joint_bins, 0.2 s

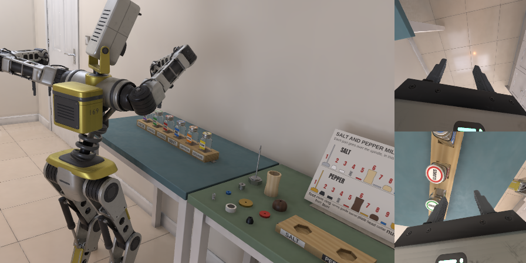R joints 123 6 -122 85 -52 69 144, 446 1 172, 1 0 -100, -99 -15 -1, 63. L joints 68 117 -68 99 -80 90 -148, 215 594 163, 0 0 -100, -74 67 0, 63. Torso joints 423. Base. Camera -984 -1035 644, 83 45 -32, 50 -86 10

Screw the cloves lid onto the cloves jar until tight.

129 118 138 143 126 122 123 146 128 128 128 128 128 128 128 147 128 128 128 128
